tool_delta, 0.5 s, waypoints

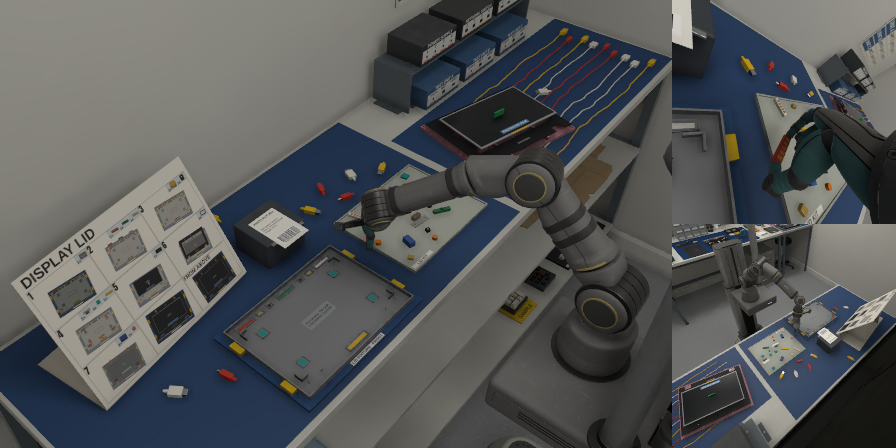R 73 1122 1158, -1 100 0, 4 0 100, 25, tips 13 13 91, 13 65 91, 5 38 53. Base. Camera 1169, 0 68 73, 100 0 0

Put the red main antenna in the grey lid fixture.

R532424500499499562485t501506499i501494498m500500500 B500500500
